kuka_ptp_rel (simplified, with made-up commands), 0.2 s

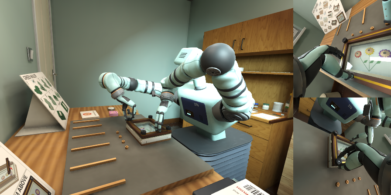R joints 113 44 -71 75 -85 117 57, 530 -41 897, 0 0 -100, -81 58 0, 3, tips 3 29 104, 19 52 106, 6 38 58. L joints 144 49 -95 129 -124 123 -72, 431 89 894, 1 1 -100, -68 -73 -1, 60, tips 13 -3 105, 20 -75 105, 6 -76 105. Torso joints 85. Base. Camera 749 594 1131, -43 -88 -19, -90 43 5

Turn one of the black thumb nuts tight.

R: PTP_REL {A1 -0.03, A2 0.07, A3 0.03, A4 0.08, A5 0.01, A6 -0.01, A7 0.00}
R: GRIP(0.0)
R: SET_thumb({thumb_x 0.1, thumb_y 1.2, thumb_z -1.0})
L: PTP_REL {A1 0.02, A2 -0.08, A3 0.01, A4 -0.05, A5 0.01, A6 0.03, A7 0.01}
L: GRIP(57.4)
